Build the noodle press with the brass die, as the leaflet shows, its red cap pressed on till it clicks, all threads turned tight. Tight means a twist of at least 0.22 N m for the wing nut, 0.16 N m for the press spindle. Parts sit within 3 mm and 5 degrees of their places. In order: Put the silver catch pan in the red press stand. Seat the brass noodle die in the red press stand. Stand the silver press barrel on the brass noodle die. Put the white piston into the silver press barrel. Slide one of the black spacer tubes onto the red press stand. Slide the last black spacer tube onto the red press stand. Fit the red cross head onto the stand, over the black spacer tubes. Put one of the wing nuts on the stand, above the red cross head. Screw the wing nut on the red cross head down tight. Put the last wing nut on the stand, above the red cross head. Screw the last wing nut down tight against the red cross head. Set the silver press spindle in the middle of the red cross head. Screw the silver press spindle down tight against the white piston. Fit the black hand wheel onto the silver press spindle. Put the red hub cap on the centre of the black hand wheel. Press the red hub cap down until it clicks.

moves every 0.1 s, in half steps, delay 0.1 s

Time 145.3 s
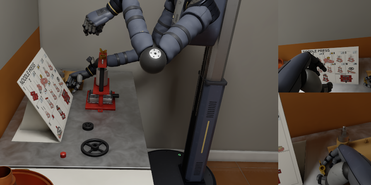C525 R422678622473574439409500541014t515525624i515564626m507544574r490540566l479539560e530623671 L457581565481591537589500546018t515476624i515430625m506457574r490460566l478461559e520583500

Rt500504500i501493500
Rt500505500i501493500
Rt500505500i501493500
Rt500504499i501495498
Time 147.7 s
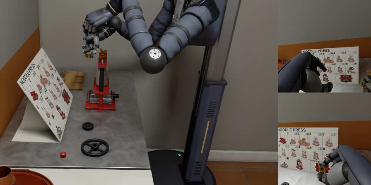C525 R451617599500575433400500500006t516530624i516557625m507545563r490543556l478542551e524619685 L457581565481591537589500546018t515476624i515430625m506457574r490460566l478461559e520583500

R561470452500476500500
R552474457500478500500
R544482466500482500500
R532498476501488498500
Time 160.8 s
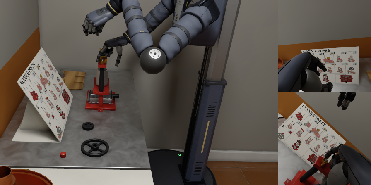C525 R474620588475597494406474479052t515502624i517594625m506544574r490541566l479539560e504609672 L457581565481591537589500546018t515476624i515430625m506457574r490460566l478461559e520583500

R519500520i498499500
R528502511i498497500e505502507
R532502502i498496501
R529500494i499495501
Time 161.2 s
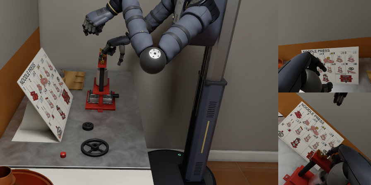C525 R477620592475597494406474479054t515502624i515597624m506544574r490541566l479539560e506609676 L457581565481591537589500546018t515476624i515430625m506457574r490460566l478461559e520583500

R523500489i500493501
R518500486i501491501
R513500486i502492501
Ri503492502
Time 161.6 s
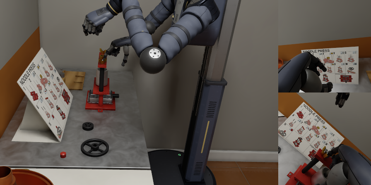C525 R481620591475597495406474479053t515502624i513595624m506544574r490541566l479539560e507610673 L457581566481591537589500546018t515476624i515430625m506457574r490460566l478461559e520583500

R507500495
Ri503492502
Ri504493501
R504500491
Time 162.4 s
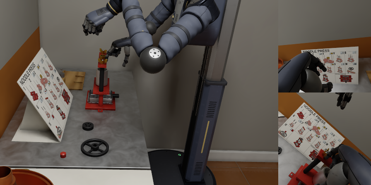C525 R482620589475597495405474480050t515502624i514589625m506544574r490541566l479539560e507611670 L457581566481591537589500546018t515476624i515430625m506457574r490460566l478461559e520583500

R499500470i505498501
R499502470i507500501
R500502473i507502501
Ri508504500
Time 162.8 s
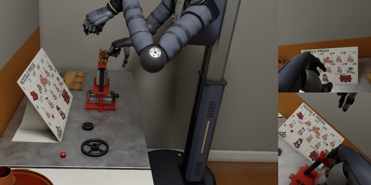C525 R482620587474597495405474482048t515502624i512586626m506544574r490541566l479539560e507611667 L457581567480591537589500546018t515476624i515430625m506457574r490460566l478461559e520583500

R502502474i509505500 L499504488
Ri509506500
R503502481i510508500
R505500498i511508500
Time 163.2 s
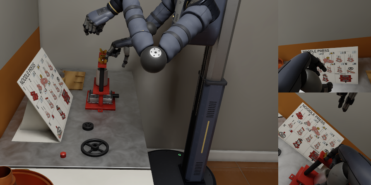C525 R482620587474596495405474483048t515502624i512586625m506544574r490541566l479539560e507611667 L457581567480591537589500546018t515476624i515430625m506457574r490460566l478461559e520583500

R506492514i511508500e492494530 L497502492
R506474516i510507500
R505458512i507506500
R504452506 L502498501
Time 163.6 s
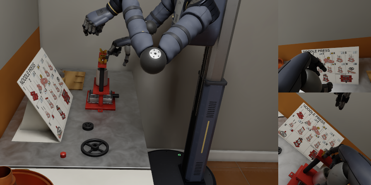C525 R483618590475597495405475480051t515502624i521591626m506544574r490541566l479539560e506610670 L457581565481591537589500546018t515476624i515430625m506457574r490460566l478461559e520583499

R503458504i497501500
R501476503i492497500 L499500502
Ri492496500
Ri495497500
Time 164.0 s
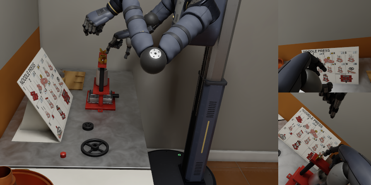C525 R484610591475597494406474479053t515502624i520595626m506544574r490541566l479539560e504609668 L457581565480591537589500546018t515476624i515430625m506457574r490460566l478461559e520583500

hold
hold
Rt500498500i501503500m500500507 L501500498
Rt500493500i504508500m499506526
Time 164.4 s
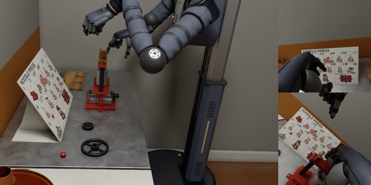C525 R484610591475597494406474479051t515502624i515592626m506544574r490541566l479539560e504609668 L457581566481591537589500546018t515476624i515430625m506457574r490460566l478461559e520583500

Rt500489499i506512499m499531544
R500500500t500489498i507510498m501555540
Rt500493499i502505499m501550522
Ri502502500m501532505
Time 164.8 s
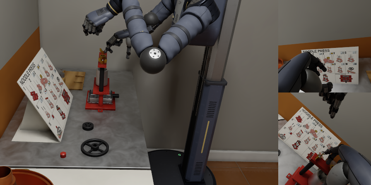C525 R483610591475597495406474479090t515490623i522605624m506585624r490541566l479539560e504609668 L457581565481591537589500546018t515476624i515430625m506457574r490460566l478461559e520583500

Rm500514500
hold
R493500501t500510502i501495501m500494500 L501500494
R469498509501500498500t500517502i500488501m500488500 L502500477
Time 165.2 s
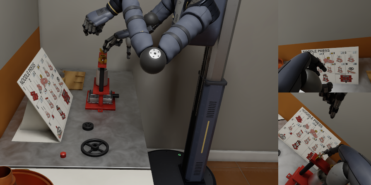C525 R483610591475597494406474479096t515490624i523602626m506604626r490541566l479539560e504608669 L457581565481591537589500546018t515476624i515430625m506457574r490460566l478461559e520583499

R439496519502502496500t500515501i500490500m500489500e483482530 L504500460
R415492528501502494500t500510500m500489500e477476538 L505500453
R403492530502502492500t500508500i500493499m500488500e476476540 L504500460
R397496534502502492500t500504500i500491500m500490500e479476539 L502500479
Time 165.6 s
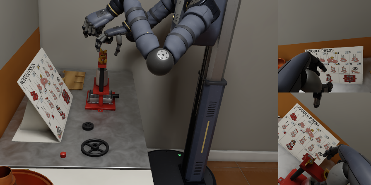C525 R469609596478598496405478479070t515506625i523591626m506590626r490541566l479539560e501605674 L458581557480591537589500546018t515476624i515430625m506457574r490460566l478461559e525582495

R397500539501502494500t500504500i500496500m500495500e482474538
R398506544499502493500i500496500m500498500
R401514547499500493500t500508499i500497500m500495499r500500499l500500499
R407526550501500494500t500501500i500498500m500499500r500499500l501500500 L500498500
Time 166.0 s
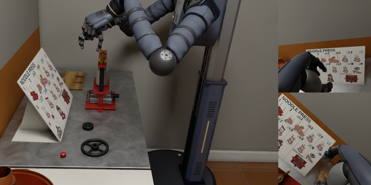C525 R448610604485599497403484481057t515511625i523583626m506583626r490541566l479539559e497600681 L458581556481591537589500546018t515476624i515430625m506457574r490460566l478461559e528582493

R411536554501502494500t500509499i500495499m500496499r500500499l500500499
R420546559501502494500t500497500i501500500m500502500r500500501l500500501
R428554561501502494500
R436562562503502495500i500502500
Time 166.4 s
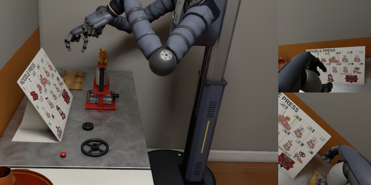C525 R430618616490599498402490481051t515515624i524581625m506581625r490540566l479539559e497597688 L458581555481591537589500546018t515476624i515430625m506457574r490460566l478461559e528582493

R442568565503502495500
R448570566501502494500e508496524
R451570563500502496500e506496521
R453566559502500496500
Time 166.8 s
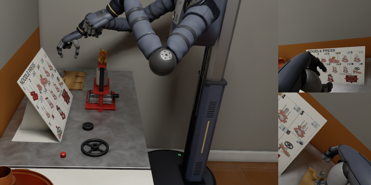C525 R416634631495600499402495483056t515512624i524582625m506582625r490540566l478539560e499597694 L458581556480591537589500546018t515476624i515430625m506457574r490460566l478461559e528582493

R458564555502500496500
R460556550502502496500
R465550545
R470540539501500498500
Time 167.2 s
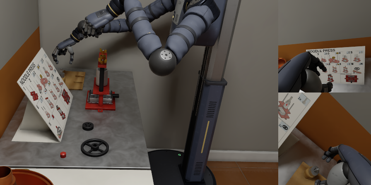C525 R408646641499600500401499483056t515512624i524582625m506582625r490540566l478539560e498596694 L458581556481591537589500546018t515476624i515430625m506457574r490460566l478461559e528582493

R476532531499500497500
R488518516
hold
R500500500
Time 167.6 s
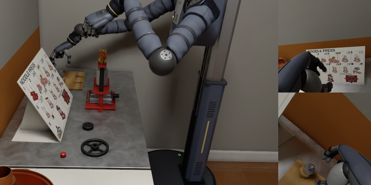C525 R404652647500600500401500483056t515512624i523582625m506582625r490540566l478539560e497596692 L458581556481591537589500546018t515476624i515430625m506457574r490460566l478461559e528582493

hold
hold
R503520490t500504500i500496500m500496500
R505538480t501510499r500500499l500500499
R506546478t500504500r499500500
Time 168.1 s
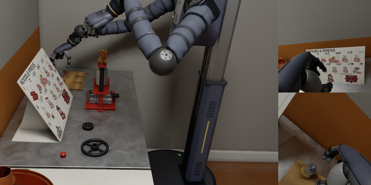C525 R405654645500600500401500483052t515514624i523580625m506580625r490540566l478539560e497596692 L458581556481591537589500546018t515476624i515430625m506457574r490460566l478461559e528582493

R505540480t500510499i500495500m500495499r500500499
R504536487t499498500i500499500m500499500r500500501l501500500
R503528488i500501500
R500516496
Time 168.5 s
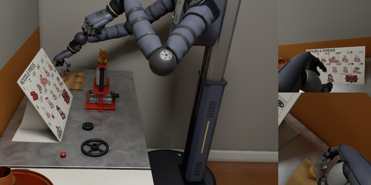C525 R405663642500600500401500483042t515520624i523576625m506576625r490540566l479539559e498599686 L458581555481591537589500546018t515476624i515430625m506457574r490460566l478461559e528582493

hold
R500498500502500501500
hold
hold
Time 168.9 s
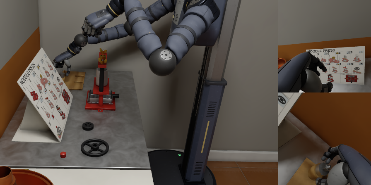C525 R405664641499600500401500483046t515517624i524578625m506577625r490540567l479539559e498600685 L458581556481591537589500546018t515476624i515430625m506457574r490460566l478461559e528582493

Rt500504500i500496500m500496500
Rt500505500i500495500m500495500
Ri500495500m500495500
Rt500504500i500495500m500495500
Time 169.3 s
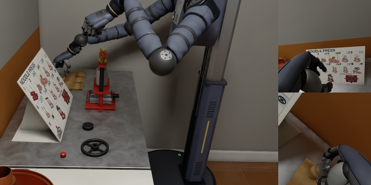C525 R405664641500600501401500483037t515521624i523573625m506573625r490540567l479539559e498600685 L458581556481591537589500546018t515476624i515430625m506457574r490460566l478461559e528582493

Ri500495500m500495500
Rt500503500i500495500m500495500
Rt500499500i500495500m500495500
Ri500495500m500495500
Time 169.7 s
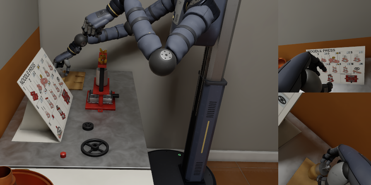C525 R405664641499600501401500483030t515522624i524568625m506567625r490540567l479539559e498600685 L458581556481591537589500546018t515476624i515430625m506457574r490460566l478461559e528582493

Rt501508499i500497499m500497499r500500499
Rt503527493i499491497m500491496r500500497l500501498
Rt505541484i498484494m499484492l500500497
Rt505542481i497480493m499481491r500500497l501500497
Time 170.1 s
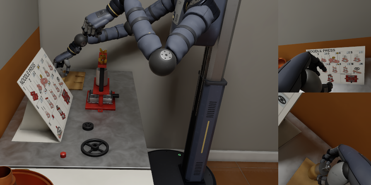C525 R406664641500600501401500483027t515525624i524566625m506566625r490540565l479539558e498600685 L458581556481591537589500546018t515476624i515430625m506457574r490460566l478461559e528582493

R500496500t505542481i497477492m499479490r500500497l501500498
R500476500r500500497l501501498
R501452498r500500497l500500498
R507428495i495477491r500500497l500500498
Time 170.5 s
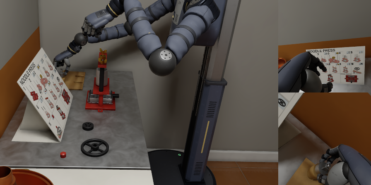C525 R406661641500600501401500483024t515526624i526566625m504564625r490540561l479540555e498599686 L458581555481591537589500546018t515476624i515430625m506457574r490460566l478461559e528582493

R519416489500498500500e496482531
R536414476498496499500m502481491r500501497l500501498e499484533
R553420468499494497500
R560424463501494498500
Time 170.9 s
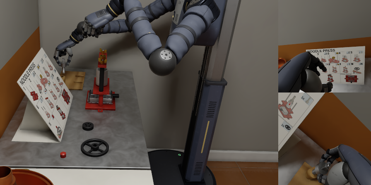C525 R411644638500600500402500481024t515526624i526566626m505564625r490541558l479540553e498597692 L458581556481591537589500546018t515476624i515430625m506457574r490460566l478461559e528582493

R560422463500494500500i494476491r499501499l500501499
R563424462500492500500
R564426460501492498500
R564428460501494498500i495476490r500501499
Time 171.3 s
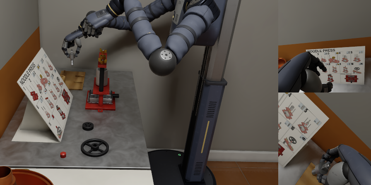C525 R424628629499600500403499476025t516526624i525566626m505564625r490542557l478541551e499596696 L458581556481591537589500546018t515476624i515430625m506457574r490460566l478461559e528582493

R567430459500492500500
R570432456498492499500e487490491
R574436454499492497500e483488485 Le503496495
R575444452501492498500
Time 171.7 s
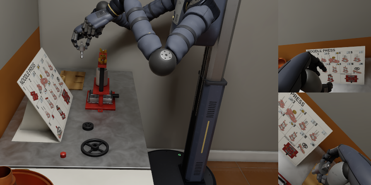C525 R439614621499600500404499471025t516526624i524567626m505564625r490542556l478541551e497594696 L458581556481591537589500546018t515476624i515430625m506457574r490460566l478461559e528582493

R575452452500492500500
R571458455500492500500
R565464458501492498500
R558468464501492498500t503541481m500481491r500501500
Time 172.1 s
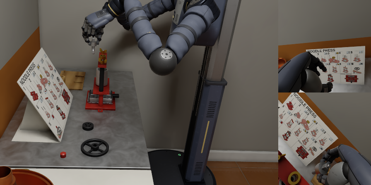C525 R454604611499600500406499466025t516526624i524567626m505564625r490542556l478541551e494593690 L458581555481591537589500546018t515476624i515430625m506457574r490460566l478461559e528581492

R551474469
R541490475500496500500
R529504481500496500500
R516508490
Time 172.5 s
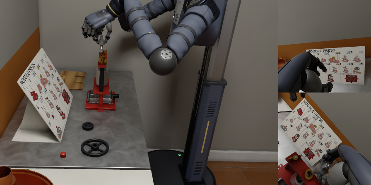C525 R464600605499600501407500462025t515526624i524567626m505564625r490543556l478541551e492593683 L458581555481591537589500546018t515476624i515430625m506457574r490460566l478461559e528581492

hold
hold
hold
R502500501
R503504504
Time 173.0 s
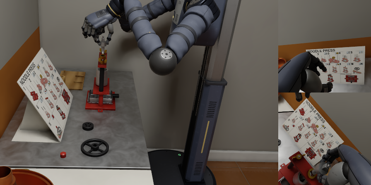C525 R465601604500600501408500461025t515526624i524567626m505564625r490543556l478541551e493594683 L458581556481591537589500546018t515476624i515430625m506457574r490460566l478461559e528581492

R503508504
R501510503
R499510502
R500510500
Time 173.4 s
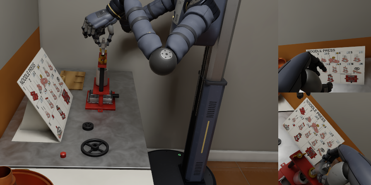C525 R465603604500600500408500461025t515526624i524567626m505564625r490543556l478541551e494595684 L458581556481591537589500546018t515476624i515430625m506457574r490460566l478461559e528581492

R500510500
R500510500
R502508501t502541481i496475490
R502508501
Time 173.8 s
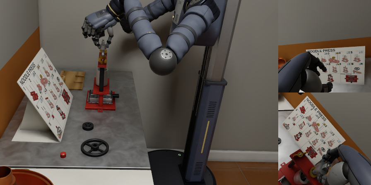C525 R465606604500600501408500462025t515526624i524567626m505564625r490543556l478541551e495596684 L458581555481591537589500546018t515476624i515430625m506457574r490460566l478461559e528581492

R500510500
R500510500
R500510500
R500508500
